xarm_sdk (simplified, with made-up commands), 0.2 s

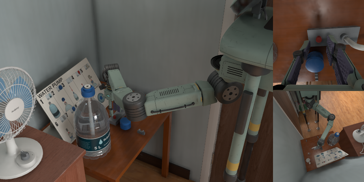R 782 11 74, 0 0 -100, 0 -100 0, 38. Base. Camera -78 1090 1124, 46 -69 -56, -84 -55 -1
arm.set_servo_cartesian([782.3, 11.0, 74.3, 180.0, -0.1, -0.2])
arm.set_gripper_position(269)
base.move(0.0, 0.0, 0.0)

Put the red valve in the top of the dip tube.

arm.set_servo_cartesian([783.0, 10.9, 70.5, 179.9, -0.1, -0.2])
